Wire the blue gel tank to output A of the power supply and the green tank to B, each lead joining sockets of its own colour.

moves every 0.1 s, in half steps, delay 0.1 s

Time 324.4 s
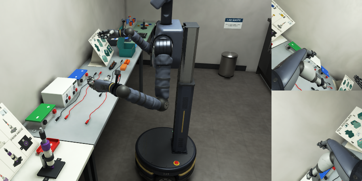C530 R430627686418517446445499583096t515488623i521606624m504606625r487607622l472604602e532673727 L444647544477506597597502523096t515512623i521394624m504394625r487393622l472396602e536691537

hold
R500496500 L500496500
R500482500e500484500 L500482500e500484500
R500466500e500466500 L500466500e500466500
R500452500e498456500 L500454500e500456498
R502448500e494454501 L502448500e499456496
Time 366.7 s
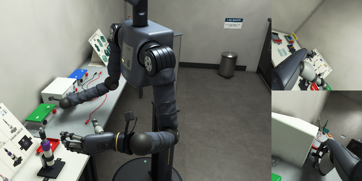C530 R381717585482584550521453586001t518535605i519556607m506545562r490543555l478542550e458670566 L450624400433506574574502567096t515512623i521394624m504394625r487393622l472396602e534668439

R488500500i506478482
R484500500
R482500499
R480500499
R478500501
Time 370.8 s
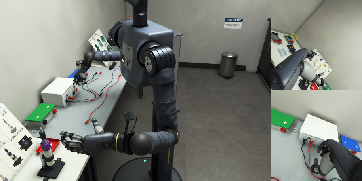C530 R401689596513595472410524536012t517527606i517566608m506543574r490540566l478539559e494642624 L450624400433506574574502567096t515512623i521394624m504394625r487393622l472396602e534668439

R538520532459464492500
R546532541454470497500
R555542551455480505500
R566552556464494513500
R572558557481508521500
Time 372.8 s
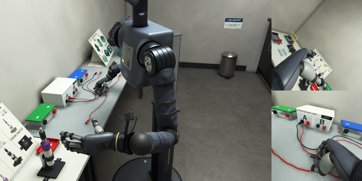C530 R428720617491588454402500519012t517527606i517566608m506543574r490540566l478539559e520647602 L450624400433506574574502567096t515512623i521394624m504394625r487393622l472396602e534668439

R500514498
hold
hold
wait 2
R500500502
hold
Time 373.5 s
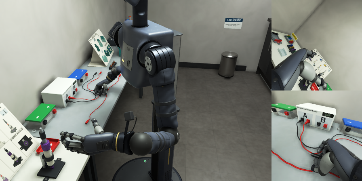C530 R428723617491588454402500519012t517527606i517566608m506543574r490540566l478539559e519648601 L450624400433506574574502567096t515512623i521394624m504394625r487393622l472396602e534668439

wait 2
Rt500505501i500495500
hold
Rt500504500
Rt500500499i500498499
Rt501505497i502493496m500500498r500500498l501501498
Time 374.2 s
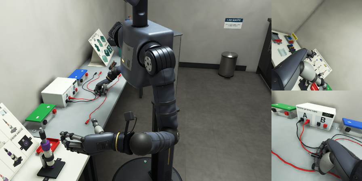C530 R428723617491588454402500519005t517532606i518562608m506543574r490540566l478539559e519648601 L450624400433506574574502567096t515512623i521394624m504394625r487393622l472396602e534668439

Rt500498500i500498499m500501500r500499500l501500500
Rt500503499i500496499m500500499r500500499l500500499
Rt500499501i499504502m500500502r500500501l500500501
Rl500500501
hold
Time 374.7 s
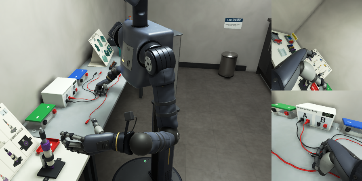C530 R428723617491588454402500519003t518533606i518560607m507543574r490540565l479539559e519648601 L450624400433506574574502567096t515512623i521394624m504394625r487393622l472396602e534668439

Ri500501500
hold
hold
R500504500
R500508500
R500508500
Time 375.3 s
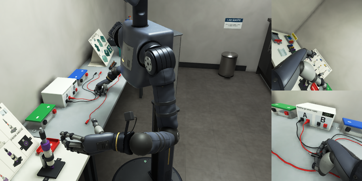C530 R428724617491588454402500519005t518533606i518562608m507543575r490540566l479539559e519648601 L450624400433506574574502567096t515512623i521394624m504394625r487393622l472396602e534668439

R502508500
hold
hold
hold
R502508500i499501502
R502510500
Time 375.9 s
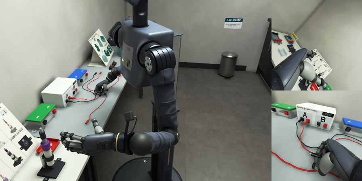C530 R428724617491588454402499519005t518532606i518561607m507543575r490540566l479539559e518649601 L450624400433506574574502567096t515512623i521394624m504394625r487393622l472396602e534668439

hold
Ri499501503
Ri499502503
hold
Ri499503503
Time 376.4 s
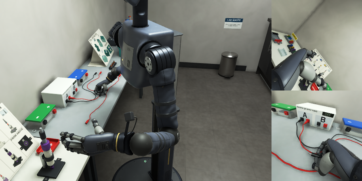C530 R428724617490588454402499519004t518532606i518560607m507543575r490540566l479539559e518649601 L450624400433506574574502567096t515512623i521394624m504394625r487393622l472396602e534668439

Rt500504500i500498502
Rt500505500i500497501
Ri500501501
Rt500500499i500499500m500500499
Rt500502498i500497499m500500497r500500498l500500498
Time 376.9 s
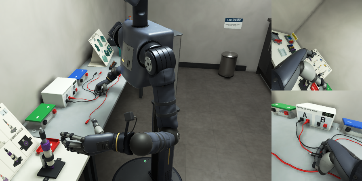C530 R428724617490588454402499519001t518535607i519560607m507543575r490540566l479539559e518649601 L450624400433506574574502567096t515512623i521394624m504394625r487393622l472396602e534668439

Rt500503498i500496499r500500497l501500497
Rm500500497r500500497
Rm500500497r500500497l501501497
Rm500500497r500500497
Rm500500497r500500497l500500498
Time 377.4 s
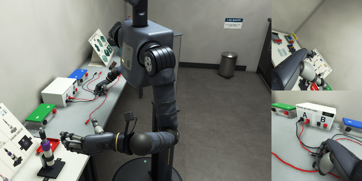C530 R428724617491588454402499519001t518535606i519559606m507543570r490540562l479539556e518649601 L450624400433506574574502567096t515512623i521394624m504394625r487393622l472396602e534668439

Rm500500497r500500497l500500498
R504506501t501505497i501494499m500500497l500500498
R504496501t502514492i503487494m500501498r500501499l500501499
R500484502t503522485i504479487
R487466506t504525482i504477483m500501498r500501499l500501499
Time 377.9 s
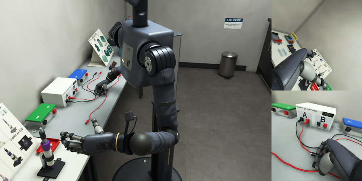C530 R428724617491588454402500519000t518536605i520558607m507544566r490540559l479540553e518649601 L450624400433506574574502567096t515512623i521394624m504394625r487393622l472396602e534668439

R474446514t504526482i503477483r500501498
R460430522t503522486i503479486m500501497l500501498
R450418527t502518489i504483489r500501497l500501498
R443412532t501514492i503486492m500501497
R440412534t501511493i502488493m500500499r499501499
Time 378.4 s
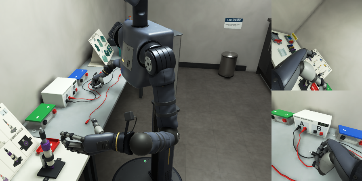C530 R420709621491588454402500519000t518537606i519558607m507545562r490542556l478542551e517644609 L450624400433506574574502567096t515512623i521394624m504394625r487393622l472396602e534668439

R439412531500504498500r499502500
R439410527498510498500
R438410523498518498500e467486533
R439412517501526496500e465500519
R443420506501534496500e467502515
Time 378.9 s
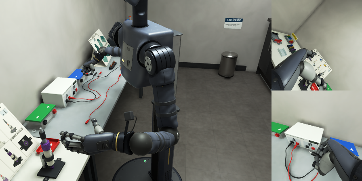C530 R404685629490588454403502526000t518536605i518558608m507546561r490544555l478542550e508637622 L450624400433506574574502567096t515512623i521394624m504394625r487393622l472396602e534668439

R448430494499538496500e471496516
R457448479499540494500t501513493i503487492m500500501l500500501e470502510
R462460468499540494500t501516491i503485490
R466474455497538493500t502519488i504482488
R472486441497538493500t503521486i505480486
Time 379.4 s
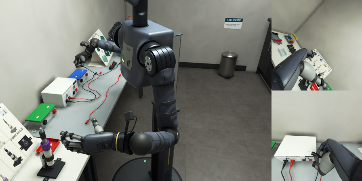C530 R390668627479589460417506556000t518537606i518558608m507546562r490544556l478542551e500638625 L450624400433506574574502567096t515512623i521394624m504394625r487393622l472396602e534668439

R474498429497540495500t503523484i505478483
R477508422497540495500t504525481i506476481
R481518410497538495500
R482526402497538495500
R483534396495536495500t503525482
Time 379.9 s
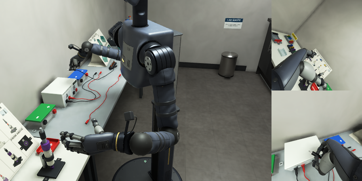C530 R383669605469589467445512583000t519537605i518558607m507546562r490544556l478542551e485651617 L450624400433506574574502567096t515512623i521394624m504394625r487393622l472396602e534668439

R485538397494532497500e440548443
R487542397496530497500e443546435
R489546397497528495500e449546424
R489548397496526497500e454542416
R489550397496526497500e463536412
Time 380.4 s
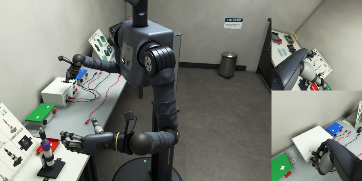C530 R379680578463589473472517595000t519537605i518558608m507546562r490544556l478542551e470664598 L450624400433506574574502567096t515512623i521394624m504394625r487393622l472396602e534668439

R489552399496524497500e467530408
R489552399496522497500e471524407
R488554401496522499500e470516419
R488554401496522499500e471510421
R490556403496520499500e474506415
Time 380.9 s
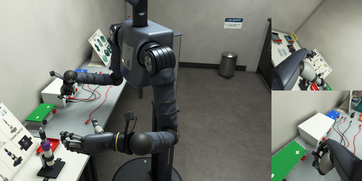C530 R376694551459589479494520598000t519537605i518558608m507546562r490544556l478542551e462670574 L450624400433506574574502567096t515512623i521394624m504394625r487393622l472396602e534668439

R490556403496520499500e479502412
R487558407496520499500
R488556415496518499500
R490548432496516499500
R490540446496514499500e472488457
